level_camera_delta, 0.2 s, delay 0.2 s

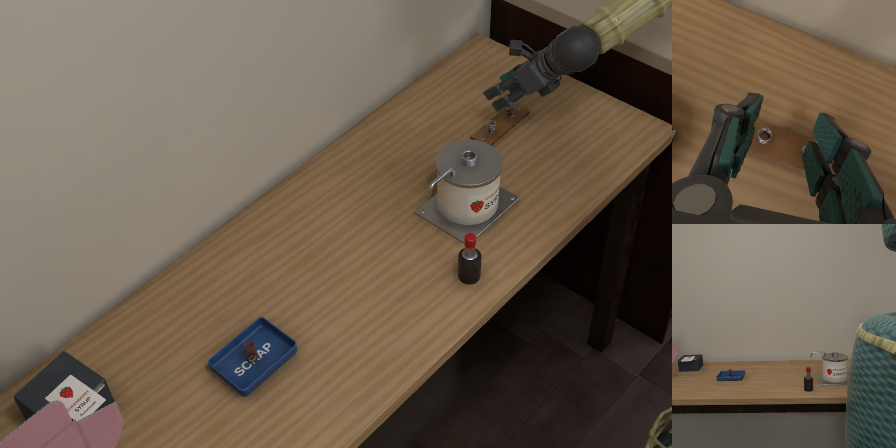R 259 1381 1650, -51 75 41, 64 1 77, 51. Base. Camera 1502, -5 73 68, 100 7 0

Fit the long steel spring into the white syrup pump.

R538524531500506499500 B500500500
